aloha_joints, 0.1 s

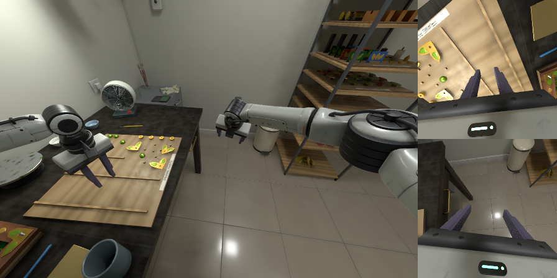R joints 92 4 -108 58 -108 59 79, 688 -21 87, 52 0 -85, -22 -97 -14, 96. L joints 86 79 -91 111 82 -88 102, 393 430 85, 0 11 -99, -94 33 3, 41. Torso joints 301. Base. Camera 154 12 528, 75 10 -65, 14 -99 0
[1.494, 1.384, -1.593, 1.936, 1.429, -1.538, 1.787, 0.32, 1.601, 0.061, -1.892, 1.010, -1.881, 1.022, 1.382, 0.75, 0.301, 0.000, 0.000, 0.000]

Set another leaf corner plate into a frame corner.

[1.529, 1.173, -1.625, 1.808, 1.422, -1.563, 1.993, 0.32, 1.601, 0.062, -1.891, 1.010, -1.880, 1.021, 1.381, 0.75, 0.300, 0.000, 0.000, 0.000]
